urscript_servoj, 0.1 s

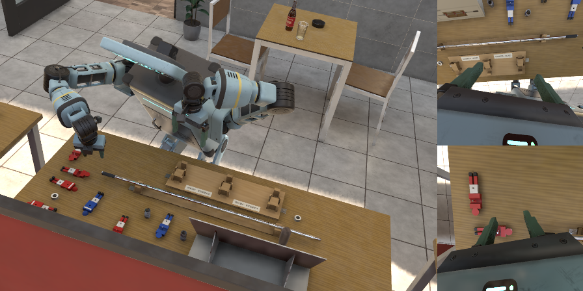R joints 131 22 -97 96 -67 102 -139, 447 -104 84, -29 -18 -94, -55 84 0, 56. L joints 24 132 44 115 -38 96 -132, 339 270 320, 0 0 -100, 0 -100 0, 110. Torso joints 357. Base. Camera 1303 916 1274, -67 -36 -65, -56 82 12
servoj([2.2937, 0.3880, -1.6882, 1.6775, -1.1757, 1.7727, -2.4301]) # right
rq_move(125) # right
servoj([0.4166, 2.3119, 0.7740, 2.0127, -0.6548, 1.6721, -2.2998]) # left
rq_move(0) # left
set_torso([0.357])
set_base([0.000, 0.000, 0.0000])

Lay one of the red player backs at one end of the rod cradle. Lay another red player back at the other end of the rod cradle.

servoj([2.2943, 0.3880, -1.6880, 1.6794, -1.1749, 1.7730, -2.4283]) # right
servoj([0.4195, 2.3103, 0.7743, 2.0150, -0.6542, 1.6720, -2.2983]) # left
set_base([0.019, -0.010, -0.1016])
